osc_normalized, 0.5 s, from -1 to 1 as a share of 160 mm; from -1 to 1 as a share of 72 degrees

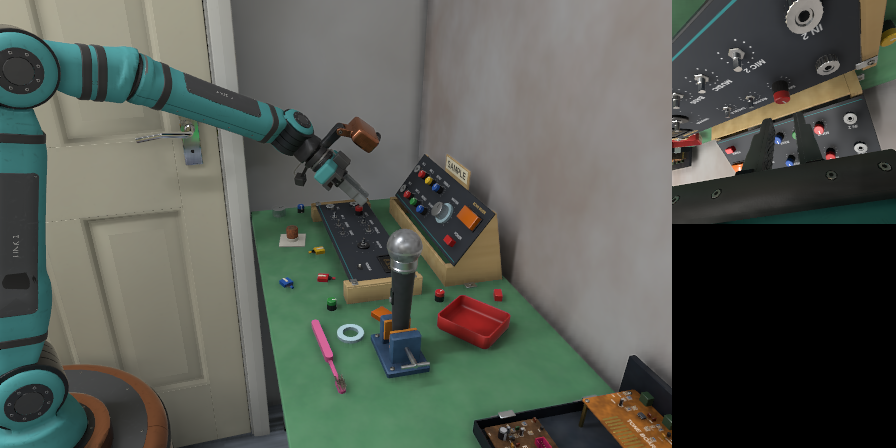R 709 404 90, 73 -7 -67, 10 100 0, 23. Camera 730 -729 571, -7 90 -44, 100 7 -1

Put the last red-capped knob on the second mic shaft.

[0.317, -0.592, 0.189, 0.002, 0.003, 0.138, 0.58]
